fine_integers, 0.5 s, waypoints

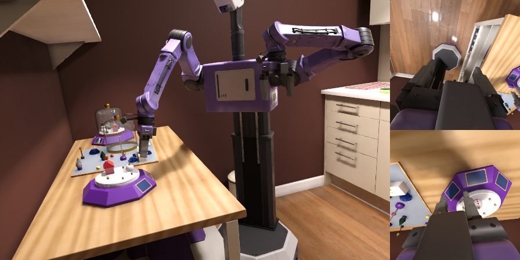R 546 -267 105, 16 -16 -97, 69 73 0, 40. L 360 252 303, 0 0 -100, 71 -71 0, 94. Base. Camera 1399 474 459, -84 -48 -24, -47 88 -10
54618,-26693,10510,10806,27183,-1303,4030,36044,25201,30283,28996,12017,-4,9400,0,0,0

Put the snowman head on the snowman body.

54566,-26966,10401,10819,27191,-1260,4030,36159,24898,30309,29024,12026,1,9400,6,0,-2545
